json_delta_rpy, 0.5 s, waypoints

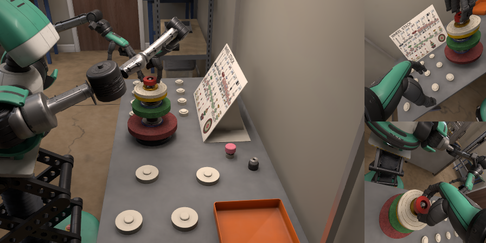R 502 87 1037, 0 0 -100, -85 52 0, 44, tips 15 16 124, 24 76 125, 6 75 125, -10 43 56, -22 42 51. L 407 354 999, -4 -16 -99, -97 26 0, 80, tips 15 1 124, 24 -94 125, 6 -95 125, -10 -40 66, -22 -39 59. Base. Camera 371 -1066 1574, 18 83 -53, 98 -21 0

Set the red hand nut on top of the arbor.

{"right": {"position": {"x": -1.2, "y": -0.6, "z": -3.6}, "rotation": {"roll": -0.1, "pitch": 0.1, "yaw": 0.0}, "grip": 0.31, "thumb": {"thumb_x": 4.0, "thumb_y": 29.0, "thumb_z": -7.0}, "index": {"index_x": -3.0, "index_y": -17.0, "index_z": -4.0}, "middle": {"middle_x": 0.0, "middle_y": -14.1, "middle_z": -4.1}, "ring": {"ring_x": -0.1, "ring_y": -0.6, "ring_z": 0.3}, "little": {"little_x": 0.4, "little_y": 0.0, "little_z": 0.0}}, "left": {"position": {"x": 0.5, "y": -0.2, "z": -0.3}, "grip": 0.83, "thumb": {"thumb_x": 0.1, "thumb_y": -0.1, "thumb_z": 0.0}, "index": {"index_x": -0.1, "index_y": 0.5, "index_z": -0.1}, "middle": {"middle_x": -0.1, "middle_y": -0.2, "middle_z": -0.1}, "ring": {"ring_x": 0.0, "ring_y": -0.2, "ring_z": -0.5}, "little": {"little_x": 0.0, "little_y": -0.2, "little_z": 0.3}}, "base": {"forward": 0.1, "left": -0.1, "turn_left": 0.0}}
